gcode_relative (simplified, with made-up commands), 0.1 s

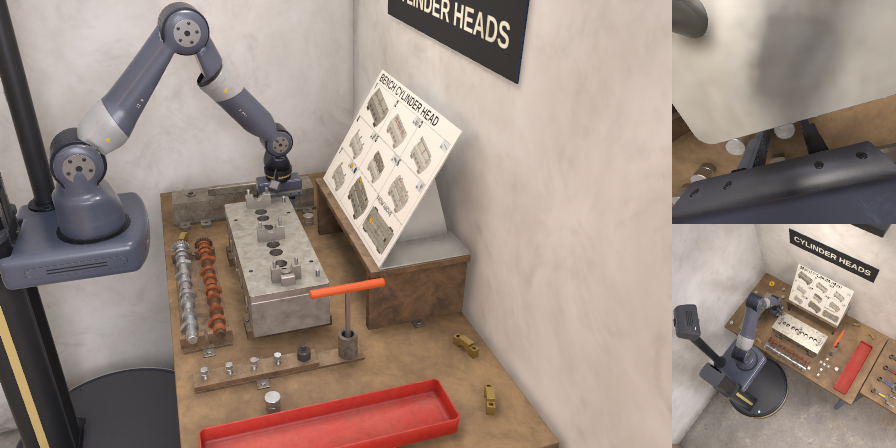R 508 51 5, 0 0 -100, -100 -1 0, 44. Base. Camera 290 -1362 793, 22 84 -49, 97 -26 -1

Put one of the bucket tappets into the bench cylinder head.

G91 G1 X-0.1 Y0.1 Z-0.4 A0.0 B0.0 C0.0 S17.1
